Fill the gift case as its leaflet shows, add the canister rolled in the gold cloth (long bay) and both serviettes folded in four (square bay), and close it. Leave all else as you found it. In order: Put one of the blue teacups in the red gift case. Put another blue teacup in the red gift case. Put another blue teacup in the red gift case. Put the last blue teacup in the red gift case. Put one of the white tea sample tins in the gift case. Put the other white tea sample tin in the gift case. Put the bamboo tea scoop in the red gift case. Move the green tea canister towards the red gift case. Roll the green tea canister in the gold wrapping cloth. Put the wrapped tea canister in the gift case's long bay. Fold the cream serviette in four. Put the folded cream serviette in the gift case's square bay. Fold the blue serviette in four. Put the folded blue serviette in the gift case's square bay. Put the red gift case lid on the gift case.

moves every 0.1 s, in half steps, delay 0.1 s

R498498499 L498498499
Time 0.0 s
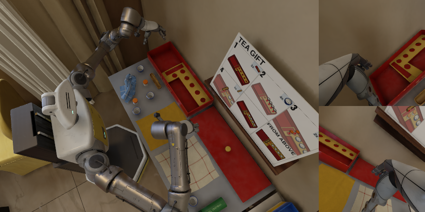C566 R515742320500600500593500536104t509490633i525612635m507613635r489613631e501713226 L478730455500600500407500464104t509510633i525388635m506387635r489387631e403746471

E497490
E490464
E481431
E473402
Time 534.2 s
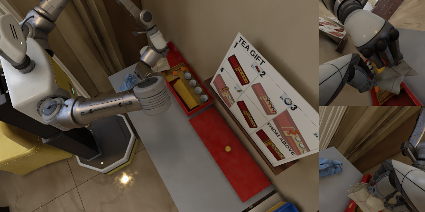C566 R472734423519597515450497587000t517541633i518558634m507548568r489546560e485638319 L491734433523597509452504588000t517457633i518441635m507451568r489454560e403638481

R499492559501500498500t501510497i502490496 L498494556t500494498
R497494558t500508498i501492497 L497494558t500494498
R495494557t501510497i502490497 L497494558t500494498
R495496557t501512496i502488495 L496496560t500494498
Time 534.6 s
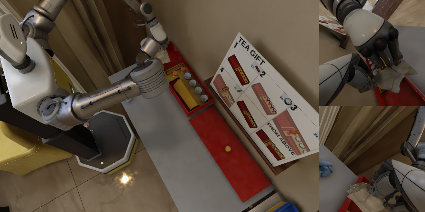C566 R472733436520597515450497587000t517542633i518558635m507548568r489546560e483636332 L491733446524597509452504588000t517457633i518441635m507451568r489454560e399639485

R495496557502500497500t501514495i503485494 L496496560503498499500t500494498
R495496557t501513496i502487495 L495496557t500494498
R495498557t501515495i502485494 L495496557t500494498
R494498559t501517494i502483493 L494498559t500494498
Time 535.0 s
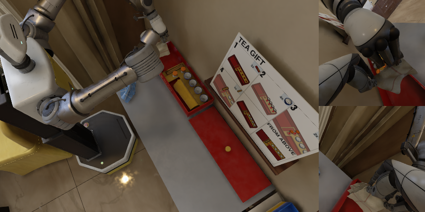C566 R472732449521597515450497587000t517542634i518558635m507548568r489546560e478634346 L491732459524597510452503587000t517457633i518441635m507451568r489454560e395641489

R492500564t502518493i504482492 L493500565t500494498
R490498568t502518493 L491500569t500494498
R490498570t501518493 L490498570501500498500t500494498
R489500569t502517493i493486493 L490498570t500493498i501509497e488536521
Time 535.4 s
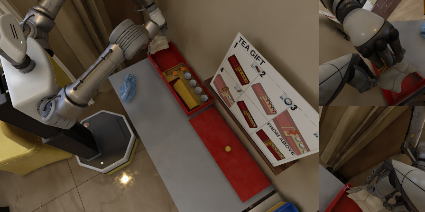C566 R471733463521597515450497587000t517543633i529554634m507548568r489546560e465627366 L490733474524597510452503588000t517457633i518441635m507451568r489454560e392643493

R489500565t501517493i491488494e450526568 L492500567t501491497i502511496
R489502556t501517494i493486494e472536551 L492504560t501489496i502513495
R492504546t502517493i499483492e483538539 L492502546t501491497i502511496e496534511
R492506535t502518493e491536529 L492504535t500494498i501508497e497536510
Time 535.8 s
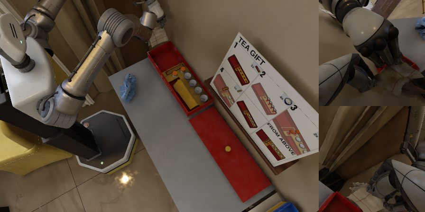C566 R469733478521597515450497587000t517542634i518557635m507548568r489546560e453630381 L488733488525596510452503588000t517457633i518441635m507451568r489454560e388649497

R490510522t502519493i503482492e496534519 L491510525t500494498
R491524511t501516494i502485494e513542510 L492522514t500494498
R494544506t501510497i501491497e529560502 L493544508500500500500t500494498
R496554503t501509497i502492497e531566502 L496554503t500494498
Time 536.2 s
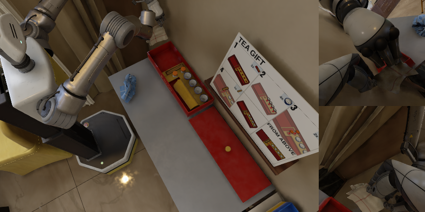C566 R467737483521597515450497587000t517541634i518557635m507548568r489546560e452636385 L486737494525596510452503588000t517457633i518441635m507451568r489454560e386654499

R498548499t501510497e521556503 L498550499t500494498
R499530497t501509497i501492497e510536503 L499530497t500494498
R496512495t501509497 Lt500494498
Rt501509497 L495498497t500494498
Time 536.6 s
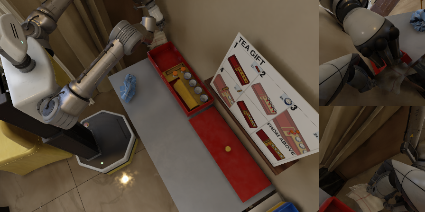C566 R467747484521597515450497587000t517541634i518557635m507548568r489546560e457646385 L486747494524597509452503588000t517457633i518441635m507451568r489454560e388661499

Rt501509497 Lt500494498
R500498496t501509497 L499498497t500494498
Rt501509497 Lt500494498
Rt501509497 Lt500494498
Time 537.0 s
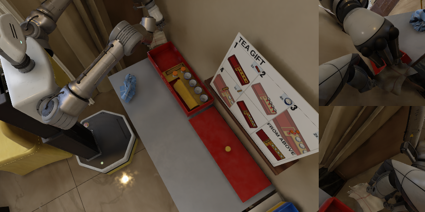C566 R467747484521597515450497587000t517541634i518557635m507548568r489546560e458647385 L486747494524596510452503588000t517457633i518441635m507451568r489454560e387661500

Rt501509497 Lt500494498
Rt501509497 Lt500494498
R498496492t501509497 L498496495t500494498
Rt501509497 L498496495t500494498
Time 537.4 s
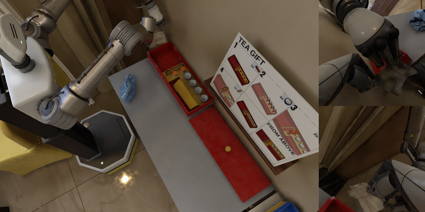C566 R467747484521597515450497587000t517541634i518557635m507548568r489546560e458647385 L486747494524596510452503588000t517457633i518441635m507451568r489454560e388661499

Rt501509497 Lt500494498
Rt501509497 Lt500494498
Rt501509497 Lt500494498
Rt501509497 Lt500494498
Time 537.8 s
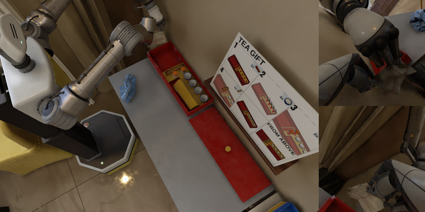C566 R467747483521597515450497587000t517541634i518557635m507548568r489546560e458646384 L486747494524597510452503588000t517457633i518441635m507451568r489454560e387661499

R498498495t501509497 L498498495t500494498
R502502488t501509497 L501500489t500494498
R506504481t501508497 L508504482t500494498
R512508475t501508497 L513508473t500494498
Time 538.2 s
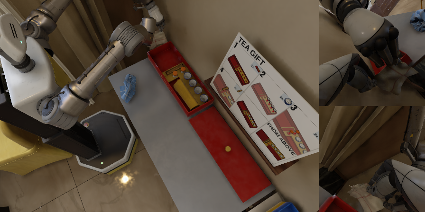C566 R468747482521596516450497587000t517541634i518557635m507548568r489546560e460647383 L487747492524597510452503588000t517457633i518441635m507451568r489454560e388661499

R516512468t501508497 L516510468t500494498
R517514466t500509498 L517512466t500494498
R515514465t500509498 L516512468t500494498
R514514467t500509497 L516514468t500494498
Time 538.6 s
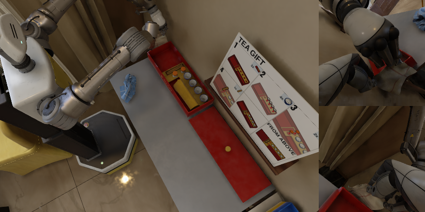C566 R471750476521597516450497587000t517541634i518557635m507548568r489546560e465648378 L490750487524597510452503588000t517457633i518441635m507451568r489454560e391662497

R514516467t501508497 L514514467t500494498
R514516467503500502500t501508497 L514514467502500501500t500494498
R515516465505500503500t501509497 L516516468505498503500t500494498
R517518466505498503500t501509497 L516516468508498502500t500494498
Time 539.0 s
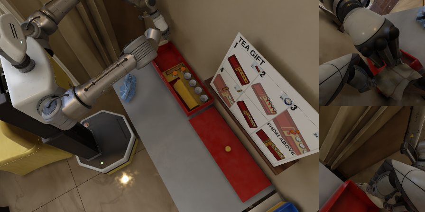C566 R474753470520596517450495587000t517542634i518557635m507548568r489546560e471652371 L493754481523597510452502588000t517457633i518441635m507451568r489454560e395665495

R516518468507498504500t501509497 L516516468508498502500t500494498
R514520467507498504500t501509497 L513518468509498505500t500494498
R514520467507498504500t501509497 L513518468509498505500t500494498
R513520468507498504500t501508497 L515518469507498504500t500494498
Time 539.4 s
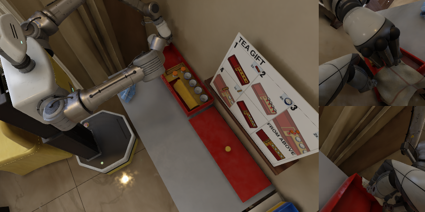C566 R478758464518596522449490586000t517542634i518557635m507548568r489546560e479660361 L497758474520597517450496587000t517457633i518441635m507451568r489454560e401665490

R513522468506498506500t501508497 L515518469507498504500t500494498
R515522469506498506500t501508498 L514520467510498503500t500493498
R515520469507498504500t501509498 L513520468510496503500t500493498
R513520468505498503500t501509498 L514520471507496504500t500494498
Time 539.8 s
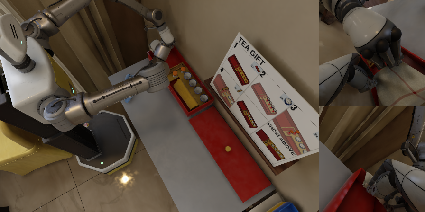C566 R481763458514595526448484584000t517542634i518557635m507548568r489546560e483667353 L500763468517596523449489585000t517457633i518441635m507451568r489454560e407665484

R512522470505498503500t501508497 L514518471507498504500t500494498
R510518478505498503500t501508497 L509514475t500494498
R504510484t501508497 L507510483503500502500t500494498
R500504491t501509497 L501504494t500494498
